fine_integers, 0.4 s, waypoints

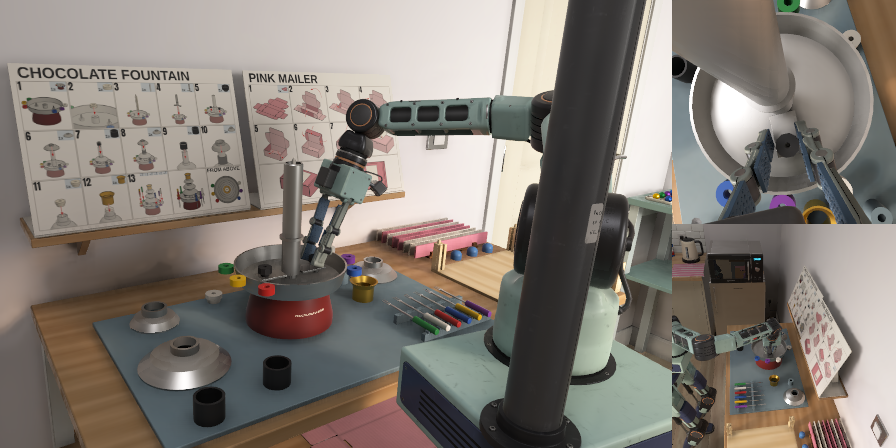R 548 84 983, -7 38 -92, 98 18 0, 29. Base. Camera -390 497 1358, 86 -42 -29, -42 -90 5
54795,8389,98303,-18018,-21618,-3689,2934,0,0,0

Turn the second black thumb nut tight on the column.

55509,7739,98318,-18024,-21581,-3680,2865,-3,-6,-2
